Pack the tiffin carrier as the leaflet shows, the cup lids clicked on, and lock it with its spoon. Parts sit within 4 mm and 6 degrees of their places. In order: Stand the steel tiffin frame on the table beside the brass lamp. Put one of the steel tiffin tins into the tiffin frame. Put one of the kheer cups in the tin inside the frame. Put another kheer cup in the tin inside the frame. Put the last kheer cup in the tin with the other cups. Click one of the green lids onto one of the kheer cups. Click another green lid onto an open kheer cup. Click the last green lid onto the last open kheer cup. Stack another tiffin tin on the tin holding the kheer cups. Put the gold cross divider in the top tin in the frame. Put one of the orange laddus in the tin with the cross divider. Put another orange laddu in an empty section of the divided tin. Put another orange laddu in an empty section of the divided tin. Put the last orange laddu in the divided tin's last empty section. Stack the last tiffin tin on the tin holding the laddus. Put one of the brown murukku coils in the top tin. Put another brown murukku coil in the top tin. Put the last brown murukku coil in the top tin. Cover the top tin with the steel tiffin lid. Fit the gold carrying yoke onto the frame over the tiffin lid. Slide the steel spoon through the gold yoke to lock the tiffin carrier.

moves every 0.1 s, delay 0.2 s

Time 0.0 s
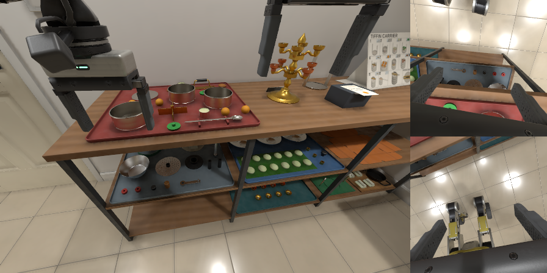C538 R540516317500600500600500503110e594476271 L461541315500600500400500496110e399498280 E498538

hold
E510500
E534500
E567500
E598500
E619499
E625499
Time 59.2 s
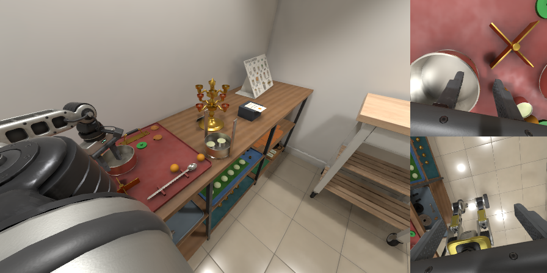C537 R589516263500600500571500429110e590476190 L416607350509600497473500404048e389540281 E545538

B454500501
B464500500
B476500500
B490500500
hold
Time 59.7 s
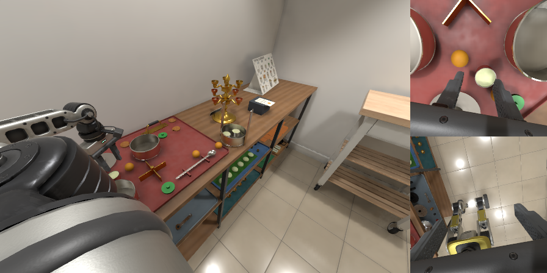C537 R589516263500600500571500429110e592476192 L416607351509600498473500404048e391540283 E545538

hold
hold
hold
hold
hold
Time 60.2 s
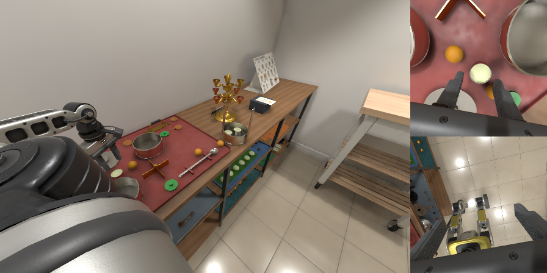C537 R589516263500600500571500429110e593476192 L416607350509600497473500404048e391540284 E545538

L499510499500500500509
L498521497
L498526497
L499526499e501508501
L500521500
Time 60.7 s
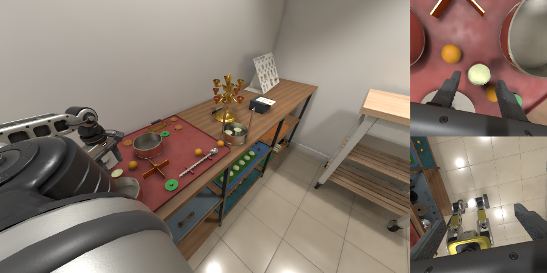C537 R589516263500600500571500429110e593476192 L415613350509600497473500404057e391540284 E545538

L500513499
L500506499
L500502500
hold
hold
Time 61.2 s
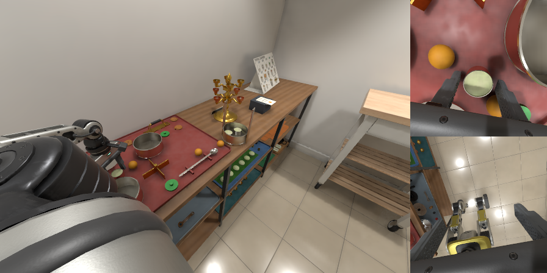C537 R589516263500600500571500429110e593476192 L415621349509600497473500404057e392543285 E545538

L500500500500500501484
hold
hold
hold
L500498500
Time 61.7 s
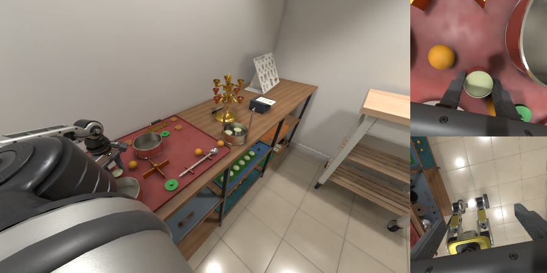C537 R589516263500600500571500429110e593476192 L415621349508600497473500404043e392543285 E545538

L500489500
L500478500
L500469499e498493492
L500465499e498494491
L500469500e499495495
L500478500
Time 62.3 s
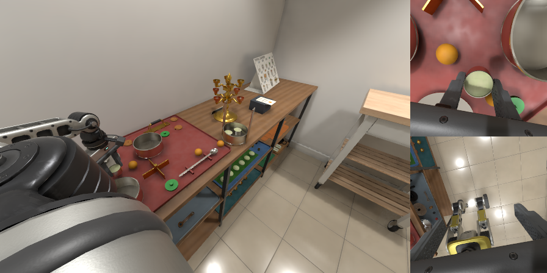C537 R589516263500600500571500429110e593476192 L415610349508600498473500404043e391539283 E545538

L501489500
hold
hold
L500500501
B502500500
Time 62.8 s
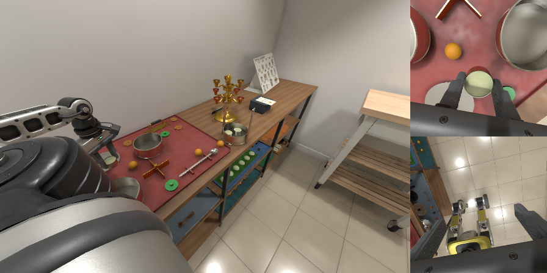C537 R589516263500600500571500429110e593476192 L415603349508600497473500404043e391538282 E545538

B509500500
B523500500
B538500500
L502500501500500500500 B549500501
L501500501 B553500501
B550500501
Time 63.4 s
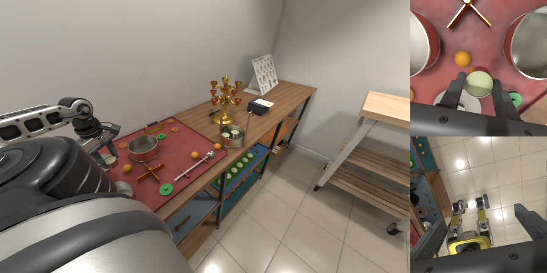C537 R589516262500600500571500429110e595476194 L415603349508600498473500404043e393538284 E545538

B540500500
B526500500
B511500500
hold
hold
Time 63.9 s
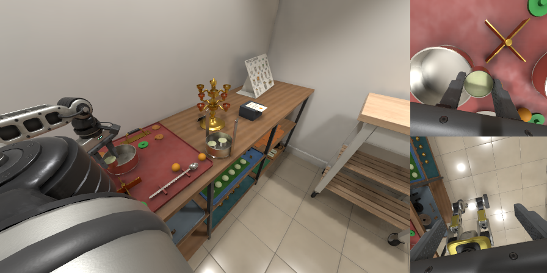C538 R589516263500600500571500429110e593476192 L415603349508600497473500404043e391538282 E545538

hold
hold
hold
hold
L512500504500503500500
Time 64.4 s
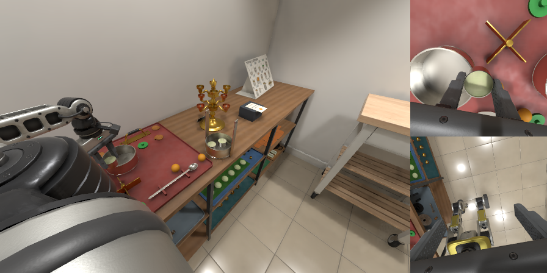C537 R589516263500600500571500429110e593476192 L415603349508600498473500404043e391538282 E545538

L526500508500506500500
L539501513500509500500e504501526
L548501516500511500500e508500537
L553501517500513500500e512499543
L555501517500513500500e515498544
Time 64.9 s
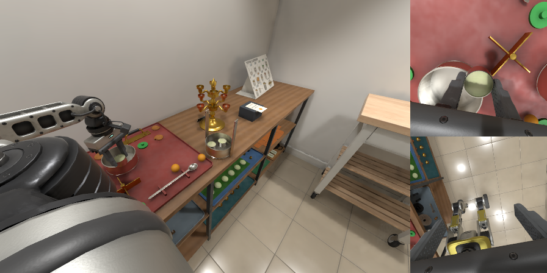C537 R589516263500600500571500429110e593476192 L428603354508600497463500407043e393538294 E545538

L555500518500513500500e520495547
L555500518500513500500e525492548
L555501518500513499500e530494546
L555501517500513499500
L555500518501513500500
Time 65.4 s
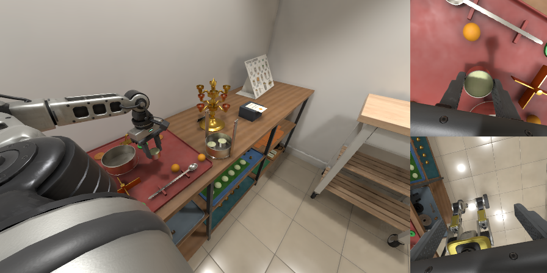C537 R589516263500600500571500429110e593476192 L459604363506600495441499419043e406535320 E545538

L555501517500513500500
L555500518500513499500
L554500518501513499500
L554500518501513499500
L555501517500513500500
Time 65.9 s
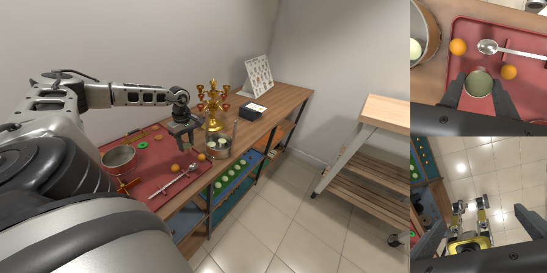C537 R589516263500600500571500429110e593476192 L489604373505600493423500436043e431531341 E545538

L553501517500512500500e557497517
L548501516501511500500
L537499513501509499500
L525500508500506499500
L512500504
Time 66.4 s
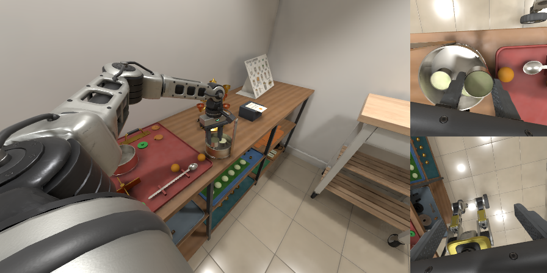C537 R589516263500600500571500429110e593476192 L518605382503600492410500456043e459530349 E545538

hold
L500500500501500500500
hold
L500501500
L500507499
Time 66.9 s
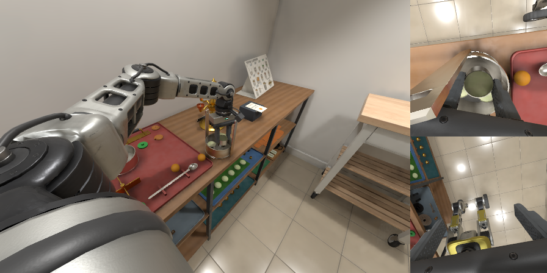C537 R589516263500600500571500429110e593476192 L523605383504600492409500459043e463531349 E545538

L500515497
L500525497
L500530499
L500526500
L500518500
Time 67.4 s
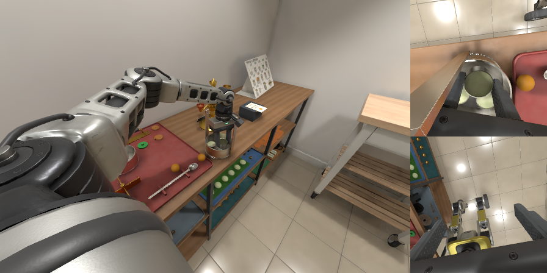C537 R589516263500600500571500429110e593476192 L523613382504600492409500459043e464535349 E545538

L500509500
hold
hold
L500500500500500501506
hold
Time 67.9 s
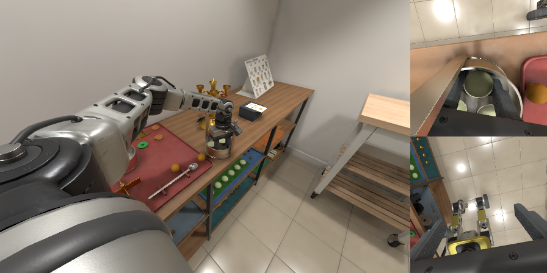C537 R589516263500600500571500429110e593476192 L523620383504600492409500459043e466538349 E545538

L500498500
L500488500
L500477500
L498474499500498499500
L493479496500495500500
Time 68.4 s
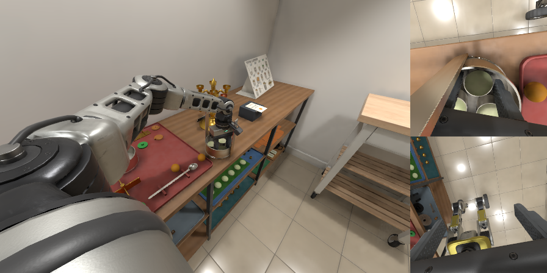C537 R589516263500600500571500429110e593476192 L523616383503600492409500459049e465535349 E545538

L481486490500485500500
L469492484500475500500
L460495485500469500500e454493491
L455497490499467500500e453494487
L451499501499467500500
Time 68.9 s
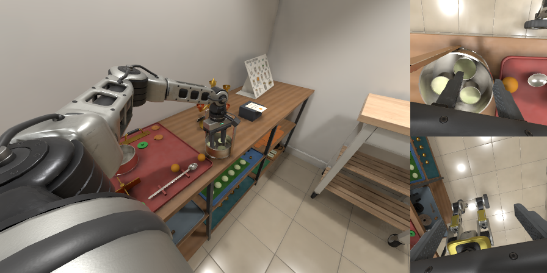C537 R589516263500600500571500429110e593476192 L512607378505600494424500435049e447531347 E545538

L447500511500468500500
L444500516500468500500
L443500516500468500500
L443500516500468500500
L443500516500468500500
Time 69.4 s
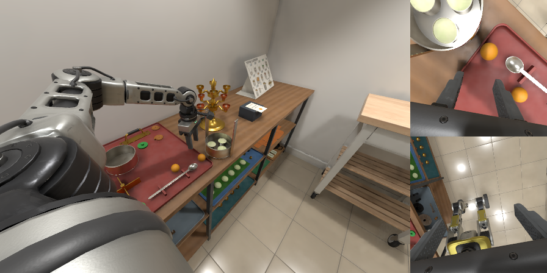C537 R589516263500600500571500429110e593476192 L484607381508600498477500403049e424532337 E545538

L443500517500468501500
L443500517500468501500
L443500516500468500500
L443500516500468500500
L445500515500469500500
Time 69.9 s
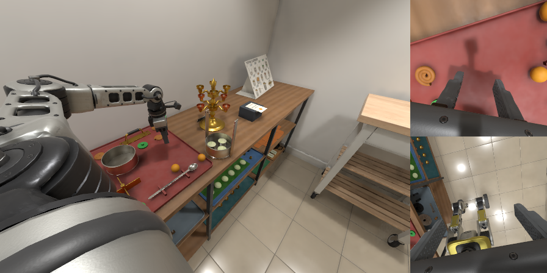C537 R589516263500600500571500429110e593476192 L452607390508600503538500407049e412534327 E545538

L450500514500471500500
L461500511500478501500
L473500508501485501500
L487500504501492500500
L496500501500498500500
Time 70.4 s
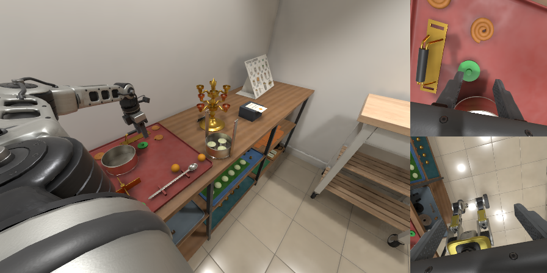C537 R589516263500600500571500429110e593476192 L426607398505600506579500438049e410534325 E545538

hold
hold
L500512499500500500480
L500524498
L500530499
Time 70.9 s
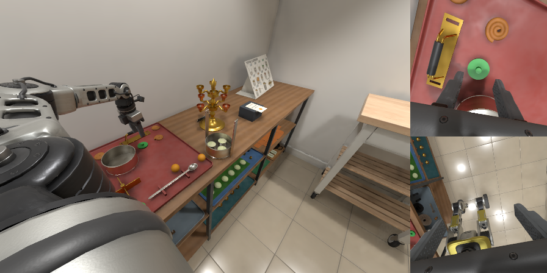C537 R589516263500600500571500429110e593476192 L424607398505600507581500442049e411534326 E545538

L500530499
L500524499
L500516500
L500508500
hold
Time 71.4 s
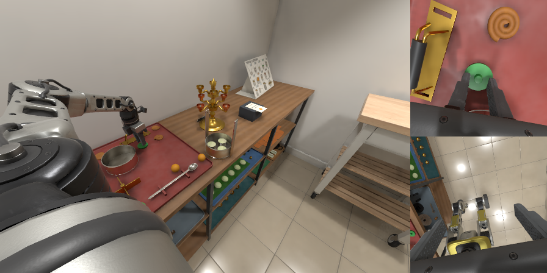C537 R589516263500600500571500429110e593476192 L423622398505600507581500442029e415535330 E545538

hold
L500499500500500500479
hold
hold
hold
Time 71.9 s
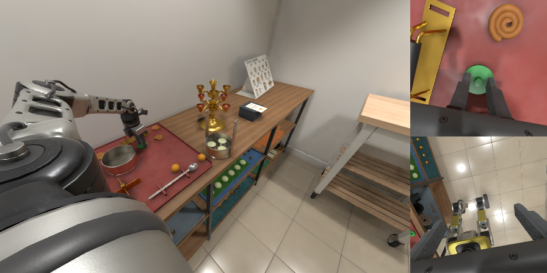C537 R589516263500600500571500429110e593476192 L423623398505600507581500442013e415535330 E545538

L500498500500500500495
L500490500
L503482500
L515482497
L529486495
L544487493
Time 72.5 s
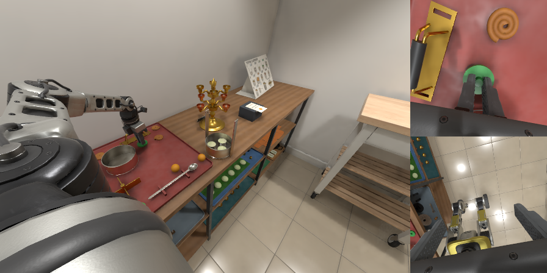C537 R589516263500600500571500429110e593476192 L425618397505600507581500442013e413534328 E545538

L554487492
L558487491
L559487490
L559487490
L558487491
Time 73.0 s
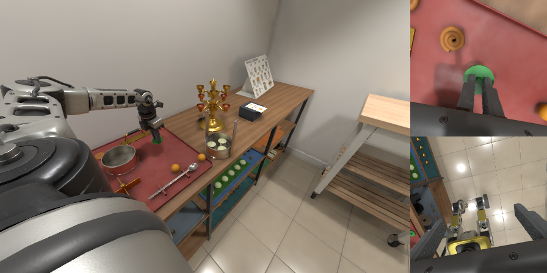C537 R589516263500600500571500429110e593476192 L452611393505600507581500442013e416533330 E545538

L558487491
Re500500500 L559487490500501500500e528494519
L559488490
L558487491
L557488490
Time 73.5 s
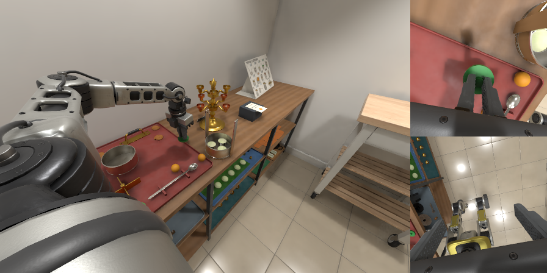C537 R589516263500600500571500429110e593476192 L484603388505600507581501441013e430531340 E545538

L555488492
L546494498
L536502507
L530512520
L526519529
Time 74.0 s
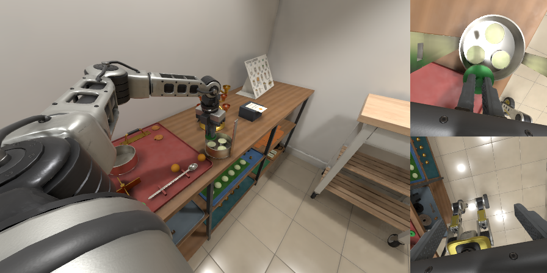C537 R589516263500600500571500429110e593476192 L513598385504600507581501441013e450530348 E545538

L520519526
L513514520
L507507511501500499500
hold
hold
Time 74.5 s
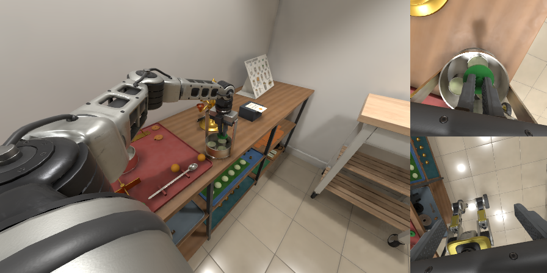C537 R589516263500600500571500429110e593476192 L524606396505600507581500441013e467535349 E545538

hold
L499508502
L499516504
L499519502
L500518501
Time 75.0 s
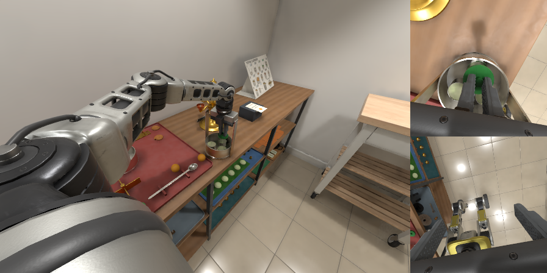C537 R589516263500600500571500429110e593476192 L524609397505600507581500441013e468537349 E545538

L500515500
L500511500
L499512500
L499515500
hold
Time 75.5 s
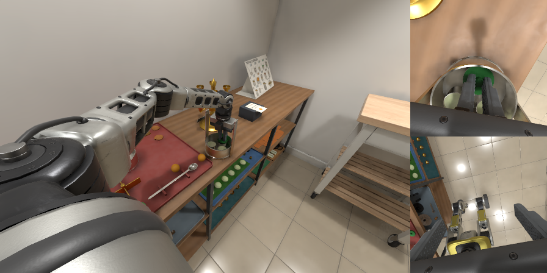C537 R589516263500600500571500429110e593476193 L524615398506600508581500441013e469540349 E545538

hold
L499509499
L498504499
L499502500
L499500500
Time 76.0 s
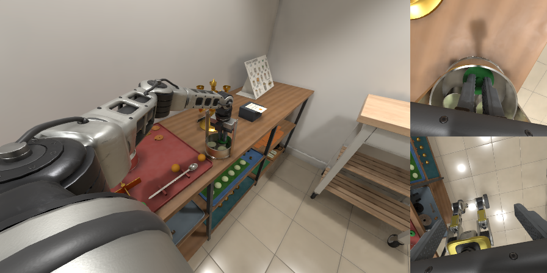C537 R589516263500600500571500429110e593476192 L524616398506599508581500441013e469540349 E545538

hold
hold
L499500500500499501512
hold
L500500500500500500500
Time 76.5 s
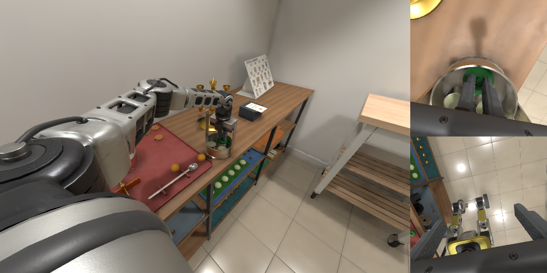C537 R589516263500600500571500429110e593476192 L524615398505600507581500442021e469540348 E545538

hold
L500498499
L500489499
L497479497e490485501
L489480486500502500500
L480487473500505500500
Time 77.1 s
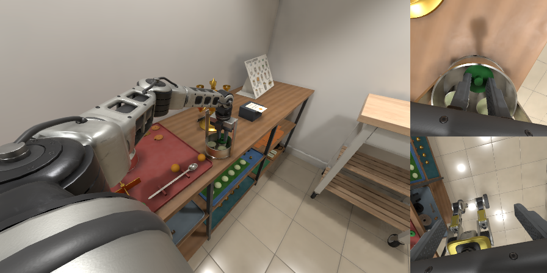C537 R589516263500600500571500429110e593476192 L524612397505600507581500441025e467537349 E545538

L469493463501514499500
L461497457501523498500
L457499455501528498500
L456500454501530498500
L457500454500531498500
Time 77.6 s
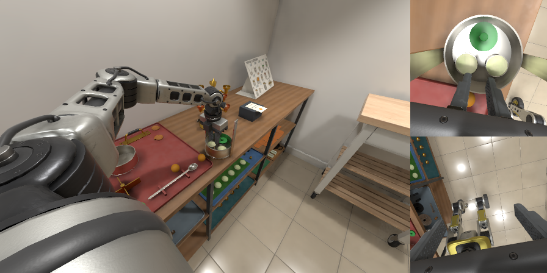C537 R589516263500600500571500429110e593476192 L508607380509599508563500423025e438533344 E545538

L457500454500531497500
L456500453500531497500
L455500453500531498500e453502453
L456499453499532497500e457503448
L456499453498532497500e463502445
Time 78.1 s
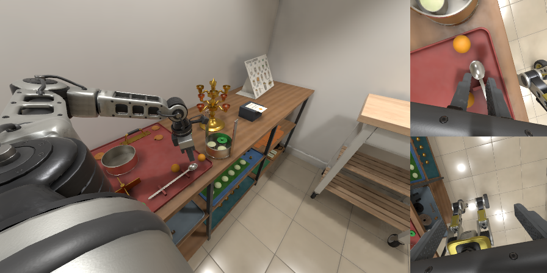C537 R589516263500600500571500429110e593476192 L484606354517599502511500401025e408533323 E545538

L456500453499531498500e469497443
L455501452498531498500e474494440
L456500454498530498500e481491439
L459499457498528498500e487488442
L467500466498523498500e494488456
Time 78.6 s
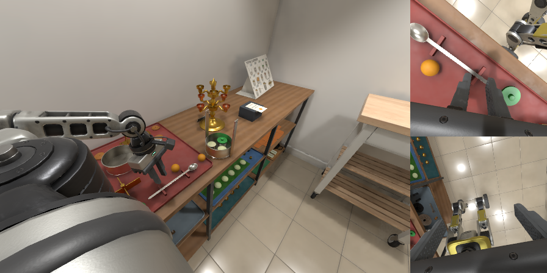C537 R589516263500600500571500429110e593476192 L460606328520597489454500411025e392532291 E545538

L477500477498516499500e498491472
L487500488498508500500
hold
hold
hold
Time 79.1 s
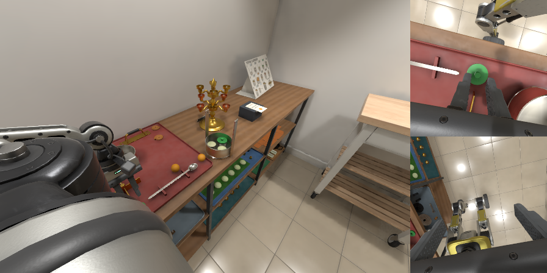C537 R589516263500600500571500429110e593476192 L447606315518597481429500430025e390528276 E545538

L499512501501500500504
L499525502501501500500
L499531502e500507515
L499531502e501511515
L499524501
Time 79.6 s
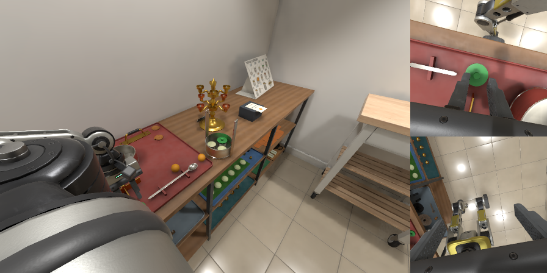C537 R589516263500600500571500429110e593476192 L447613315518597482428500430029e391530281 E545538

L499516500
L500508500
hold
hold
L500499500500500500479
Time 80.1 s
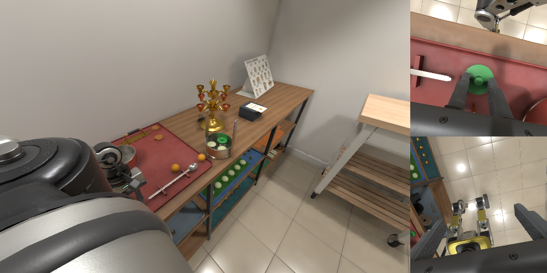C537 R589516263500600500571500429110e593476192 L447623316518597482428500430029e391532285 E545538

hold
hold
hold
L500499500
L501491501500499500495
L504483504500497500500
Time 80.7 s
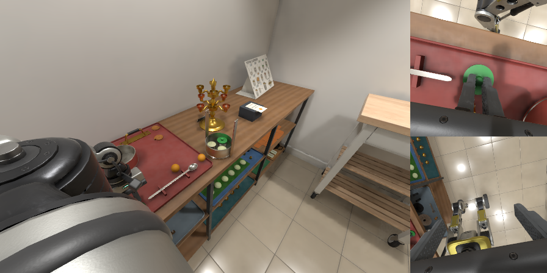C537 R589516263500600500571500429110e593476192 L447622316518597482428500430012e391532285 E545538

L515483514500491500500e501505506
L527486525500483500500e504511522
L538488536500475500500e508513537
L545490542500470500500e513512547
L548491544500469499500e519510551
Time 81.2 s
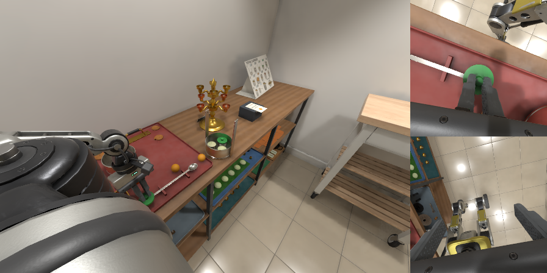C537 R589516263500600500571500429110e593476192 L458614326521597487448500414012e393535293 E545538

L548491545501469499500e524503552
L547490545501468500500e528498551
L547490545501468500500
L547490545500468499500
L546491545500469499500
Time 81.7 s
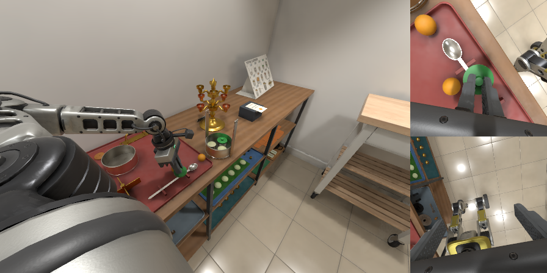C537 R589516263500600500571500429110e593476192 L484609351525597501505500400012e407535322 E545538

L546492544501474500500
L547493542501482500500e551489534
L547496540501499500500e552490529
L545500536501514500500e552493523
L536503527500520499500
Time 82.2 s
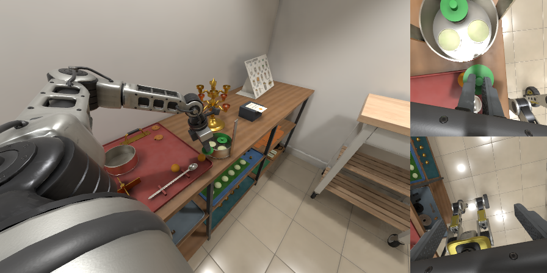C537 R589516263500600500571500429110e593476192 L511605374523597510540500408012e434530342 E545538

L525502518500519499500
L512501509500511500500
L503501503
hold
hold
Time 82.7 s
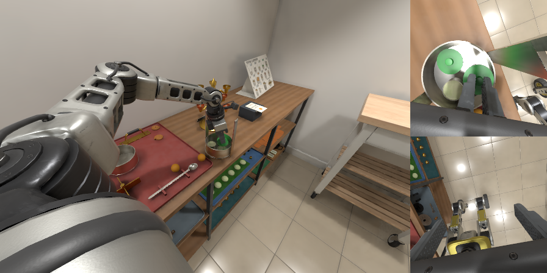C537 R589516263500600500571500429110e593476192 L523605383525597504516500401012e449530347 E545538

hold
hold
L499501500
hold
L499500500
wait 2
L501509499501501500500
L502517499
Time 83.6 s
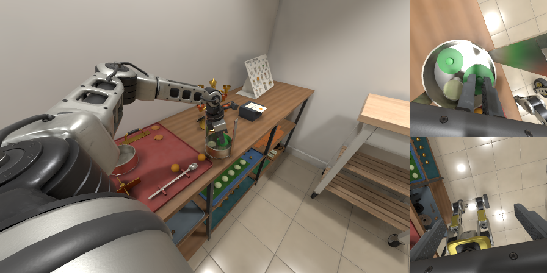C537 R589516263500600500571500429110e593476192 L522606383525597504516500401012e449530347 E545538

L501520499
L500519500500500499500
L500515500
L500511500
L500512500
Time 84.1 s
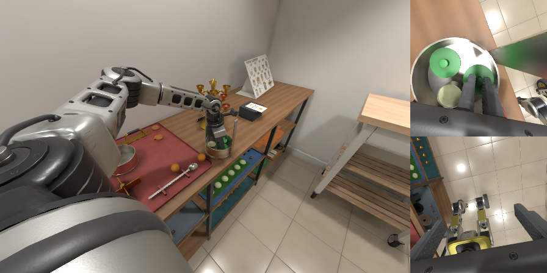C537 R589516263500600500571500429110e593476192 L523615383526596504515500401012e450533348 E545538

L500515500
L499515499
L499514499
L499510499
L499505499
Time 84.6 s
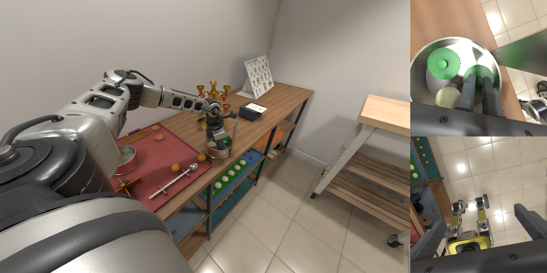C537 R589516263500600500571500429110e593476193 L523615384527596506516501401012e451534348 E545538

L499502499
L500501499
L500500499
hold
hold
